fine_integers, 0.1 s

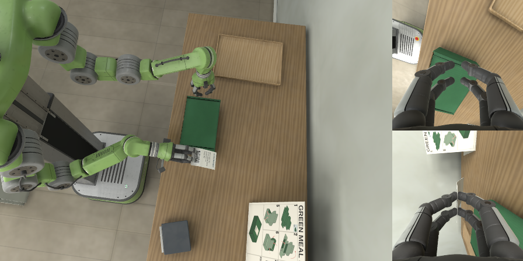R 576 -54 969, 97 1 -24, -24 0 -97, 0, tips 18 -5 145, 18 5 145, -18 4 146, -18 -7 146. L 579 262 958, 2 0 -100, 93 36 2, 12, tips 19 14 147, 18 -14 147, -18 -13 147, -18 14 147. Base. Camera 607 -342 2089, -3 34 -94, 99 12 1
57573,-5416,96887,-13952,13732,-10757,0,1849,-512,14527,1842,509,14524,-1842,360,14572,-1842,-659,14552,57908,26247,95822,17727,25753,148,1167,1881,1406,14682,1842,-1361,14670,-1842,-1347,14660,-1842,1372,14650,0,0,0

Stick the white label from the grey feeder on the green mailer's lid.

57523,-5452,96908,-13939,13731,-10747,0,1790,1542,13334,1842,-2194,12827,-1842,-2665,12580,-1842,2148,12852,57865,26194,95874,17728,25756,174,1245,1878,1402,14685,1842,-1412,14694,-1842,-1363,14672,-1842,1431,14664,1180,2404,-126
